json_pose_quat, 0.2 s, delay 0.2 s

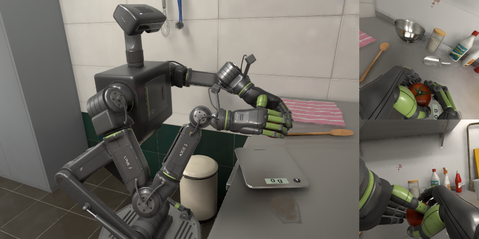R 534 -84 136, 65 57 -51, 76 -41 51, 61, tips 15 7 125, 21 81 126, 4 84 125, -12 78 122, -27 79 109. L 539 -85 141, 38 -69 -61, -80 -58 16, 62, tips 15 -8 124, 21 -84 125, 4 -85 126, -12 -84 122, -27 -89 109. Camera 556 -839 460, -37 85 -38, 92 38 -4
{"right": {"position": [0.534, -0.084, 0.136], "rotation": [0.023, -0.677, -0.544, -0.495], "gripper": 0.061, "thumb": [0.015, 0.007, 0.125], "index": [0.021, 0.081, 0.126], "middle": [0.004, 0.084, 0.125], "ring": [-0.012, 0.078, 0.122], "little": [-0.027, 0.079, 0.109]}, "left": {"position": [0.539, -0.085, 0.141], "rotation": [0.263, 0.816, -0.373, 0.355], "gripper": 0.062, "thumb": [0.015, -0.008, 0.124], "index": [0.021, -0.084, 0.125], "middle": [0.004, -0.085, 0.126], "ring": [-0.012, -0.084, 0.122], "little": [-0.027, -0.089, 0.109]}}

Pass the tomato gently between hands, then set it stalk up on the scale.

{"right": {"gripper": 0.046, "thumb": [0.015, 0.010, 0.125], "index": [0.021, 0.081, 0.125], "middle": [0.004, 0.083, 0.125], "ring": [-0.013, 0.079, 0.122], "little": [-0.027, 0.081, 0.109]}, "left": {"position": [0.539, -0.084, 0.141], "gripper": 0.045, "thumb": [0.015, -0.013, 0.124], "index": [0.021, -0.079, 0.126], "middle": [0.004, -0.081, 0.125], "ring": [-0.012, -0.078, 0.122], "little": [-0.027, -0.080, 0.110]}}
